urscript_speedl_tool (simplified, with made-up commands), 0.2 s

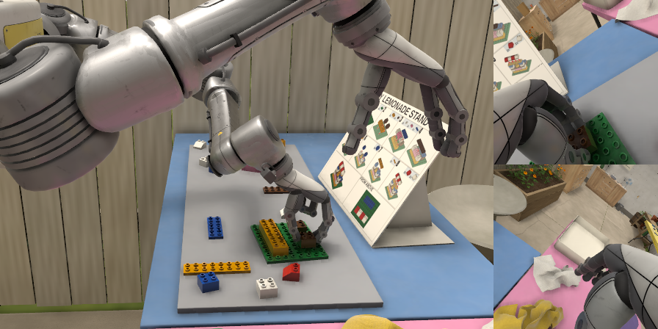R 193 188 616, 0 100 0, 100 0 8, 104, tips 9 -10 133, 25 112 135, 7 113 135, -11 113 131. L 135 493 951, 0 100 -2, -98 0 -19, 25, tips 15 -30 134, 27 -72 135, 7 -72 135, -11 -47 60. Base. Camera 538, 1 34 94, 100 -2 0

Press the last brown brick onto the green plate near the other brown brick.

right: speedl(in_tool([0.000, -0.002, -0.001, 0.00, 0.00, 0.00]), a=5)
right: rq_move(0)
right: set_thumb([0.000, 0.000, 0.000])
right: set_index([0.000, 0.000, 0.000])
right: set_middle([0.000, 0.000, 0.000])
right: set_ring([0.000, 0.000, 0.000])
left: speedl(in_tool([0.003, 0.000, 0.012, 0.00, 0.00, 0.00]), a=5)
left: rq_move(228)
left: set_thumb([-0.005, 0.000, 0.000])
left: set_index([0.000, 0.000, 0.000])
left: set_middle([0.000, 0.000, 0.000])
left: set_ring([0.000, 0.000, 0.000])
set_base([0.000, 0.000, 0.00])
